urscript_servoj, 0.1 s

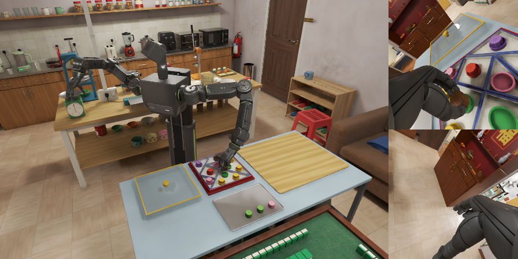R joints 52 117 -29 117 109 -69 13, 359 -439 400, 0 0 -100, 100 0 0, 81, tips 13 -10 103, 18 89 104, 3 90 105, -11 90 102, -24 88 86. L joints 73 119 -110 111 130 -33 -73, 254 496 73, 1 1 -100, -86 52 0, 24, tips 13 -18 105, 20 -55 106, 5 -55 105, -9 -35 50, -18 -34 45. Torso joints 731. Base. Camera 1255 842 934, -76 -40 -50, -45 89 -4
servoj([0.9120, 2.0451, -0.5008, 2.0505, 1.9092, -1.1995, 0.2319]) # right
rq_move(0) # right
set_thumb([0.013, -0.010, 0.103]) # right
set_index([0.018, 0.089, 0.104]) # right
set_middle([0.003, 0.090, 0.105]) # right
set_ring([-0.011, 0.090, 0.102]) # right
set_little([-0.024, 0.088, 0.086]) # right
servoj([1.2782, 2.0844, -1.9150, 1.9355, 2.2618, -0.5682, -1.2766]) # left
rq_move(179) # left
set_thumb([0.013, -0.018, 0.105]) # left
set_index([0.020, -0.055, 0.106]) # left
set_middle([0.005, -0.055, 0.105]) # left
set_ring([-0.009, -0.035, 0.050]) # left
set_little([-0.018, -0.034, 0.045]) # left
set_torso([0.731])
set_base([0.000, 0.000, 0.0000])

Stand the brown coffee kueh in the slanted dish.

servoj([1.2744, 2.2312, -1.9829, 2.1044, 2.2264, -0.6100, -1.4254]) # left
rq_move(225) # left
set_thumb([0.013, -0.026, 0.103]) # left
set_index([0.020, -0.052, 0.105]) # left
set_middle([0.005, -0.052, 0.104]) # left
set_little([-0.018, -0.034, 0.046]) # left
set_base([0.000, 0.000, 0.0001])
